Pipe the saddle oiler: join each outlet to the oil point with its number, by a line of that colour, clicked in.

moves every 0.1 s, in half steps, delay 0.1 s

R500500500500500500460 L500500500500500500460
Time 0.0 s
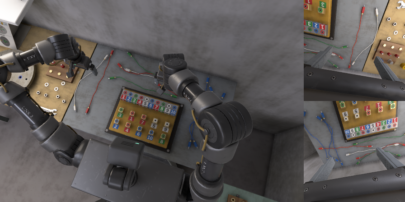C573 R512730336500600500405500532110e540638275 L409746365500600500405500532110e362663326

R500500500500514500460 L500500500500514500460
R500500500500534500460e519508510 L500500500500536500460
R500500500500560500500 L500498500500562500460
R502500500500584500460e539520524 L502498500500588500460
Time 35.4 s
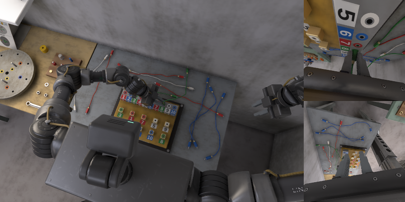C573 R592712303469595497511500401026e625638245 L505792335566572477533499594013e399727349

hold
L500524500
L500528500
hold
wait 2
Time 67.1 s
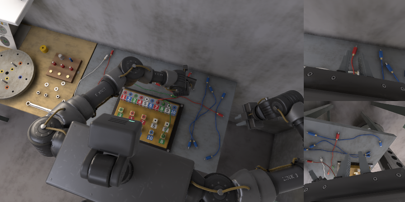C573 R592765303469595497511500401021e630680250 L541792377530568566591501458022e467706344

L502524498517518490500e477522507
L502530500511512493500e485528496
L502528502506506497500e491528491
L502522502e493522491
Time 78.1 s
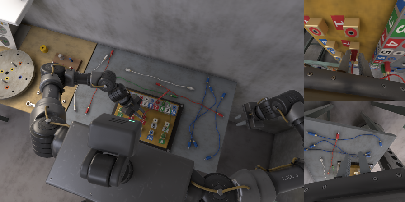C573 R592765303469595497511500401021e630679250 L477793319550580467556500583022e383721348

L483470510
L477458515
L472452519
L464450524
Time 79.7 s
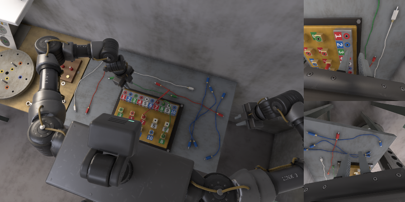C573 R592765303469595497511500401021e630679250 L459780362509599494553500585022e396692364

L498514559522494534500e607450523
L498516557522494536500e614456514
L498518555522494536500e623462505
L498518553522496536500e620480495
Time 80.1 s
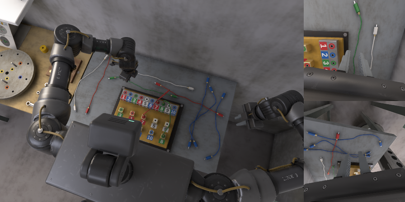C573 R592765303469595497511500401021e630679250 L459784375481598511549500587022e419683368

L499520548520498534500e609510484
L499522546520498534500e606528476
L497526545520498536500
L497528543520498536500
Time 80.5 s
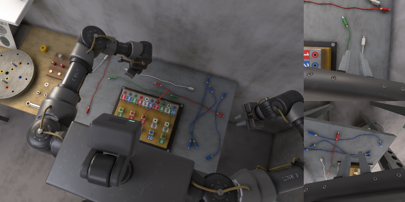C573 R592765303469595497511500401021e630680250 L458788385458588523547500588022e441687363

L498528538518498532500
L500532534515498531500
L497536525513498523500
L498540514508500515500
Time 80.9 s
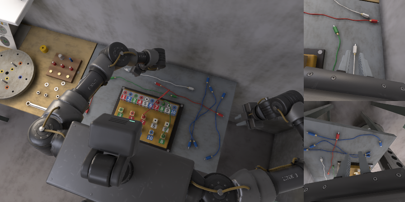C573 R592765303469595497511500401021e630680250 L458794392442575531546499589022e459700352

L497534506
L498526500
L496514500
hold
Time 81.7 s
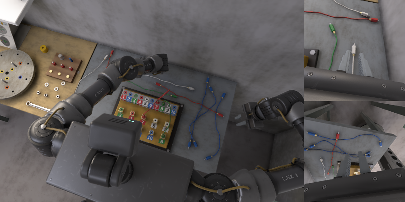C573 R592765303469595497511500401021e630680250 L458799393441574531546500589022e463707347

L481518508e484526498
L469530513
L468536518
L475536513
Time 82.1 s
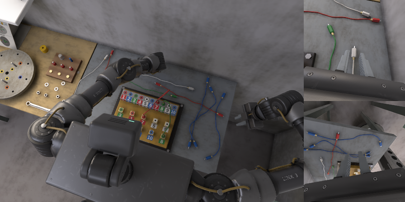C573 R592765303469595497511500401021e630680250 L453804395440574531546500589026e460713346

L487532507
L496524502
L498518502
hold
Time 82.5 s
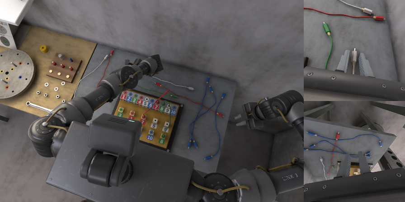C573 R592765303469595497511500401021e630680250 L451810396441574531546500589026e462720339

L498504500
hold
hold
L498502500500500500474
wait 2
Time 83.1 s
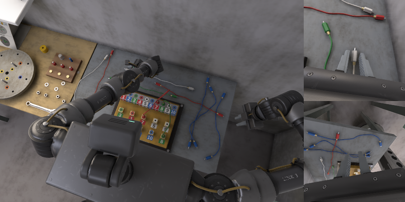C573 R592765303469595497511500401021e630680250 L451810396440574531546500589023e463721338

hold
hold
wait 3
L498494502
L498484500
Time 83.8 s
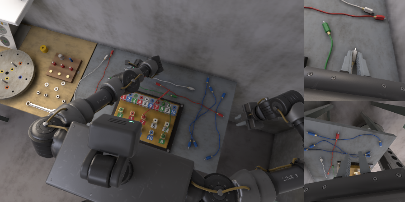C573 R592765303469595497511500401021e630680250 L451809396440574531546500589013e462720339

L498468496500500498500
L497454488497498494500
L493442477493498487500e420424581
L492440463488496479500e404416577
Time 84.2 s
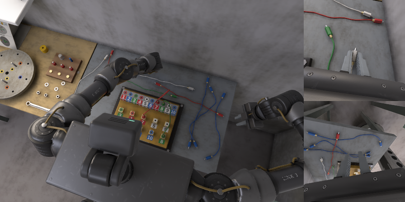C573 R592765303469595497511500401021e630680250 L450801394443577530546500589013e451707354

L487440451485496471500e397404571
L483442439482494468500e398398559
L481444434480494464500e390404546
L482444429480494464500e391414532
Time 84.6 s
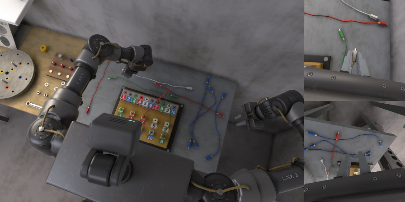C573 R592765303469595497511500401021e630680250 L448791384459589521544499590013e430687366

L488446427482492464500e385438518
L498452424482490466500e390462508
L511460418482488466500e405478500
L525466411484486465500e421488496
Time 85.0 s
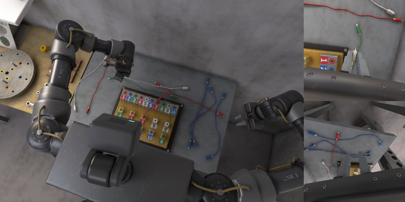C573 R592765303469595497511500401021e630679250 L447779367485599507537499593013e408677368

L538470403486484465500e441498494
L545472399486482465500e449518491
L547474398488482465500e453528491
L547476398488482465500e463528492
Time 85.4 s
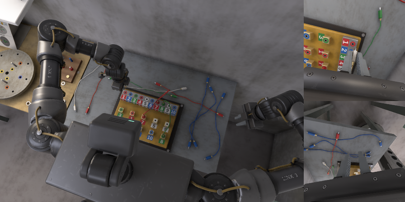C573 R592765303469595497511500401021e630679250 L456773347509600499526499597013e397680367

L548476400490482463500e473528491
L550478402492482463500
L557488411494482464500
L564500421494480466500
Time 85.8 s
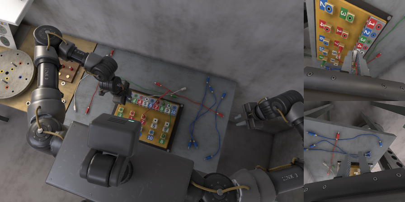C573 R592765303469595497511500401021e630679250 L464769330531595497515499599013e395687365

L575514434496480466500
L585528445498478464500
L591536452498478464500
L592538454500478466500e477658418
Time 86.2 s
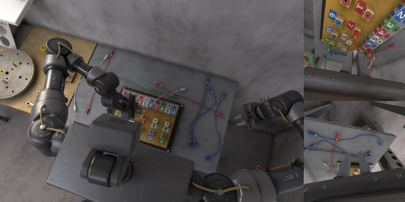C573 R592765303469595497511500401021e630679250 L483774315556583501497500600013e397710359

L588538458503480468500e464666387
L581536463505480471500e456668354
L570538474506484477500
L559540486506488483500
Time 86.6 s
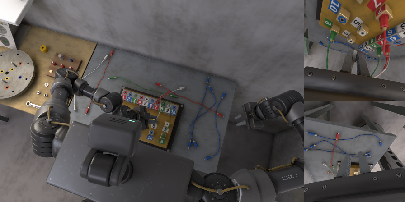C573 R592765303469595497510500401021e630680250 L499780308569572510485501599013e392741334

L548540497505492489500
L536536502
L525528505
L515518504
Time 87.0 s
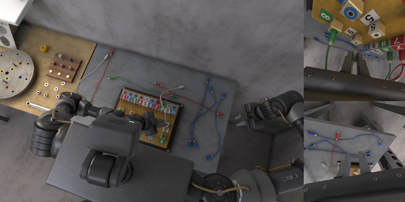C573 R592765303469595497511500401021e630680250 L508788307572567515481499598013e395750323

L506510501
hold
hold
hold
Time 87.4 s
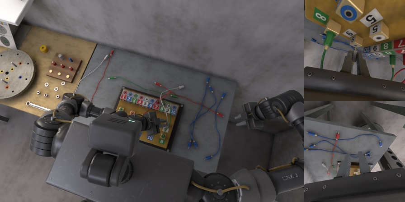C573 R592765303469595497511500401021e630680250 L509790307572567515481499598013e395750323

hold
L500504502
L500506502
L500510500
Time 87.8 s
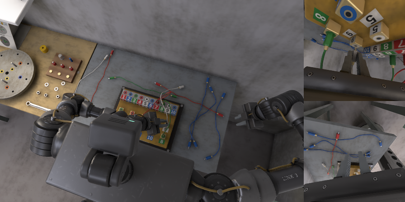C573 R592765303469595497511500401021e630680250 L509790307572567515481499598013e395750323

L500512500
L500514500
L500514500
L498514500500500500500
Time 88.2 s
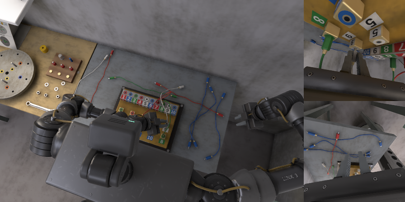C573 R592765303469595497511500401021e630680250 L509792307573567515481499598013e395751322

hold
hold
L500514500
L500518500
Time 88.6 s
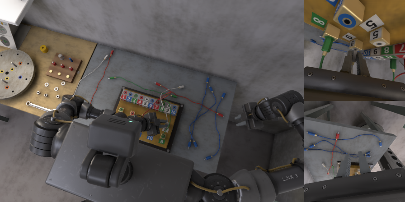C573 R592765303469595497511500401021e630680250 L509793307574566515481500598013e395751321

L500522500
L500526500
L500524500
L500520500
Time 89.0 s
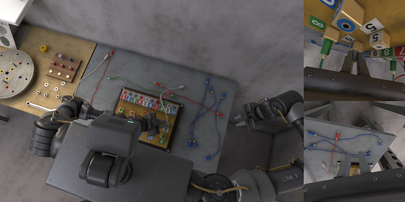C573 R592765303469595497511500401021e630680250 L509794307574565515481500598013e394751321

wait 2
L500508500
L500500500
L500496500
hold
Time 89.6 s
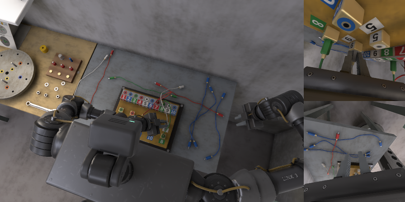C573 R592765303469595497510500401021e630680250 L509794307573567515481500598013e395751321

hold
L500498500500500500510
L500500500500500500508
hold
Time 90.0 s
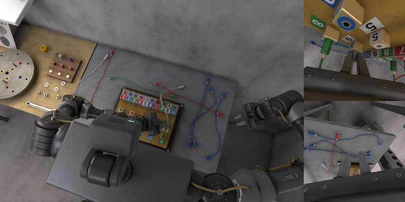C573 R592765303469595497511500401021e630680250 L510794307572567514481500598023e395751321

hold
L500502500
hold
hold
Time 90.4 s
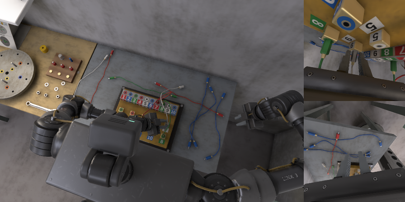C573 R592765303469595497511500401021e630680250 L510794307572567515481500598021e395751321

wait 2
R493502509502498496505 L494494499
R484504520501496492500 L488488497
R468504540502494484500 L477476496e481490508
R454506557504492477500e475494589 L470466497e473486511
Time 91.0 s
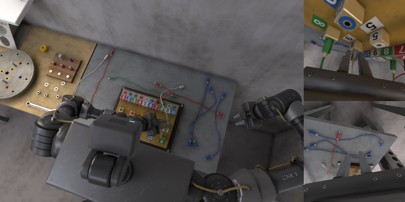C573 R590766306473596497512500401026e628680256 L508792307572567515481499598021e393750322

R443510571505490471500e460484617 L457460497e463482512
R438510579505488467500e444476635 L449460495500504500500e455476515
R434510582507488467500e425470643 L436462499498508502500e445458530
R434512580508488467500e411472640 L424466504498512504500e434438545
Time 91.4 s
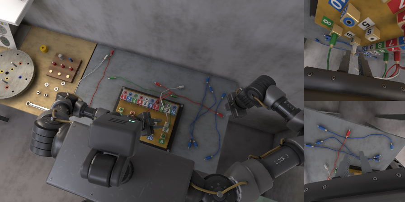C573 R577768323496600500521500402026e617676282 L497783306572568513483500599021e384745326

R432516576508488465500e394476636 L410472508499518506500e426418556
R429518572508488465500e377484628 L399478511499524506500e419402555
R425522566510488467500e362488618 L393480514499526508500e415394547
R423524565510488467500e350494605 L393480518499526510500e419390535
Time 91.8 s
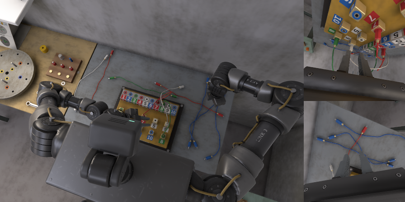C573 R564771336518598505528500404026e593672309 L480778308571570503496500600021e367726336

R424526561512488466500e344512587 L400478527499528512500
R422530557513488468500e341524570 L406478538502530514500
R421536553513486470500e333528554 L411478552502530516500
R423540549511486471500 L418476563502532518500
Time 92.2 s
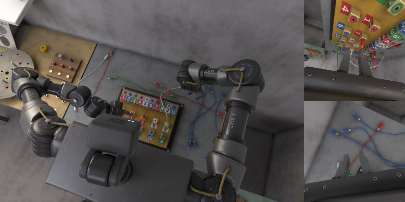C573 R548777348539591515536500407026e560675324 L460773314564576491515499599021e354704340

R420548545511484473500 L419476571504532520500
R422552541513484474500 L422476577504532520500
R429556534512484479500e386586486 L424482579506530519500
R441554529510486483500e415590475 L426484580506530517500
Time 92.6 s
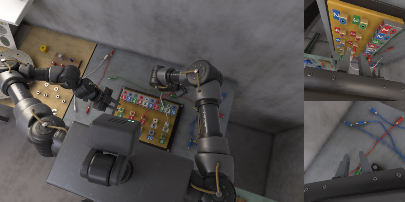C573 R532787358553580528546500411026e531690325 L443769329551584480537499593021e349689341

R460552518507490487500e445582472 L431488584508528517500
R477548511505494491500e465570474 L431492588508526517500
R492536505e486548481 L431494588510526517500
R500524502e501528490 L433494586510526515500
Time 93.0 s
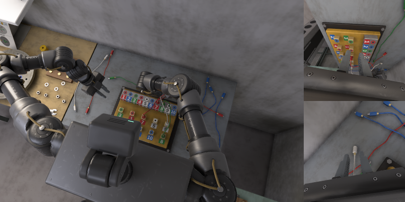C573 R524797362558574535552500414026e523704320 L427766348535591477556500583021e349682342

L436494581510524515500
R502506498 L443496571509522513500
L459496553507516509500
L474498535505510506500
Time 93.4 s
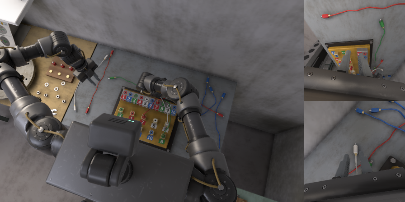C573 R524799362557574535552500414026e523706319 L416765361525594478567500574021e351679345

L488498517
L497500506502502502500
L500500500
hold
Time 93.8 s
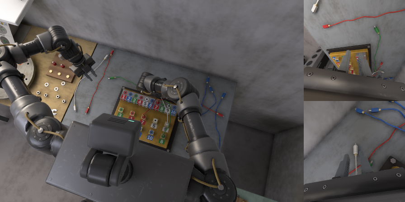C573 R525799362557574535552500414026e523706319 L414765364522595479569500572021e352679345

hold
R508508503
R519516510e519520494
R530526515e527532489
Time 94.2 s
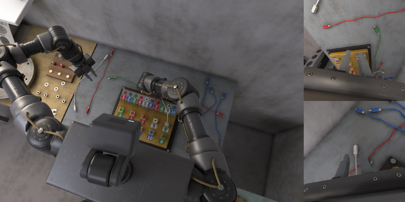C573 R526800362557574535552500414026e524707319 L413765364522595479569500572021e352679345

R536532518500498500500e527532489
R528536513e519530488
R515534508e510532485
R506526503e503526488
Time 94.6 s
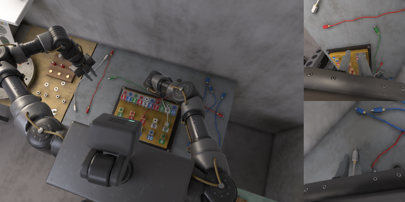C573 R531807365557574535552500415026e528714316 L414765364522595479569500572021e352679345

R502516502e501516492
R500508500e502510496
hold
hold
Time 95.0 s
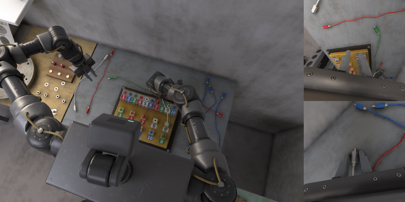C573 R532810366557574535552500415026e528716315 L413765364522595479569500572021e352679345

hold
R500502500500500500474
hold
hold
hold
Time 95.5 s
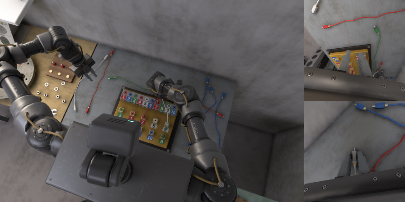C573 R532810366557574535552500415014e528716315 L413765364522595479569500572021e352679345

hold
hold
R502494500e512502501
R502484500e521498504
R502470500500500502500
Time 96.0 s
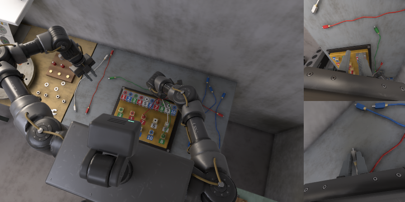C573 R532809366557574535552500415013e530716315 L413765364522595479569500572021e352679345

R500462500498500504500
R500464498493502511500
R500474498488502519500
R502486500483502528500
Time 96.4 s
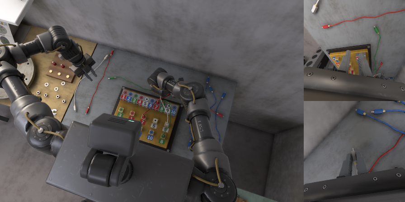C573 R532802366553578533552500415013e538711318 L414765364522595479569500572021e352679345

R500494500481502532500
R500498500480502534500
R498498498480502534500
R498498498480502534500
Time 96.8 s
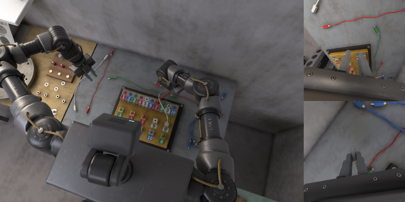C573 R532801366532593519550500414013e550706319 L414765364522595479569500572021e352679345

R498498498482502534500
R500496496482502534500
R499492492480502534500
R497484486480502536500
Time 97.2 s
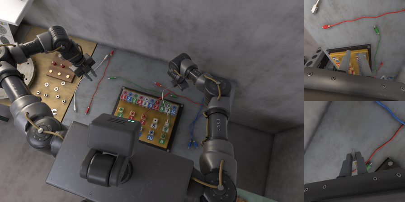C573 R531800365508600505549500413013e558705318 L414765364522595479569500572021e352679345

R492476481482502536500
R491470477482502534500
R491468475482500534500e530482499
R491466473480500534500e528474497
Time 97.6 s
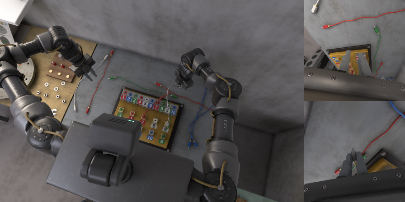C573 R530794360483598491548501412013e566702317 L414765364522595479569500572021e352679345

R491464473480500534500e524480495
R489466471480500534500e519488494
R488466467482502536500e528490495
R483468458482502534500e533498486
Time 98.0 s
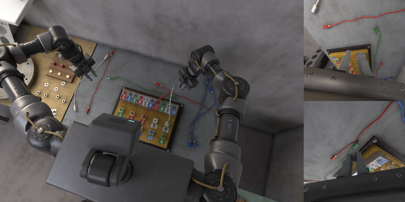C573 R528788355463591480548500412013e571699316 L414765364522595479569500572021e352679345

R476472442482502534500e544508477
R464478429482504534500e553518468
R462482426483504532500
R463494434487504526500
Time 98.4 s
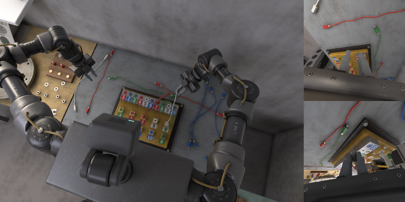C573 R522783343442576470546500411013e582702310 L414765364522595479569500572021e352679345

R464508450492502517500
R468522467495502509500
R472528481
R481524490500500502500
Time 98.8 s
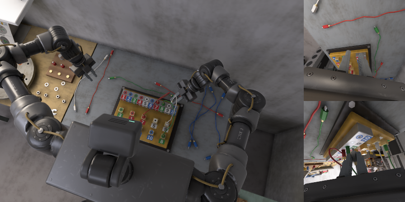C573 R514786333434567467544500410013e583709305 L414765364522595479569500572021e352679345

R487516493
hold
hold
hold
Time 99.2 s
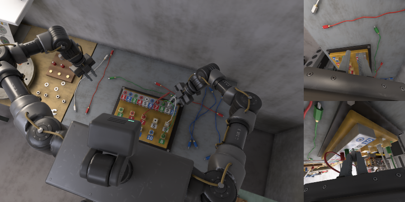C573 R513788333433567467544501410013e582711305 L414765364522595479569500572021e352679345

hold
R500504500
R500510502
R498512500
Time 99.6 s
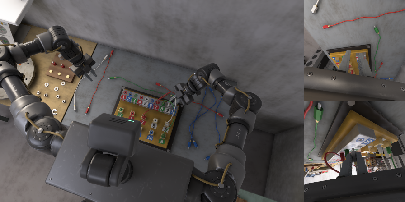C573 R513789333433567467544501410013e582711305 L414765364522595479569500572021e352679345

R500512500
R500514500
R500516500
R500512500
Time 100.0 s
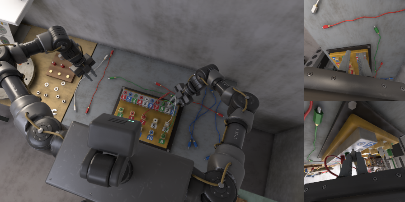C573 R513791333433567467545500410013e580712306 L414765364522595479569500572021e352678345

hold
hold
R500512500
R500516500
R500520500
